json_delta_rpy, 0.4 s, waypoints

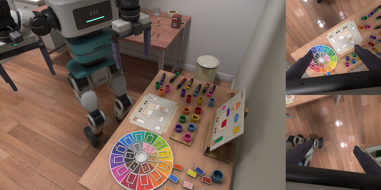R 336 -381 337, 0 0 -100, 0 -100 0, 128. L 507 -38 355, 0 0 -100, 0 100 0, 128. Base. Camera 1011 -397 759, -56 45 -70, 64 77 -2

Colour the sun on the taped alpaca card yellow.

{"right": {"position": {"x": 0.5, "y": -0.5, "z": 0.0}, "rotation": {"roll": 0.0, "pitch": 0.1, "yaw": 0.0}}, "left": {"position": {"x": 0.1, "y": -0.4, "z": 0.1}, "rotation": {"roll": 0.0, "pitch": 0.1, "yaw": 0.0}}, "base": {"forward": 98.6, "left": -2.5, "turn_left": -3.2}}
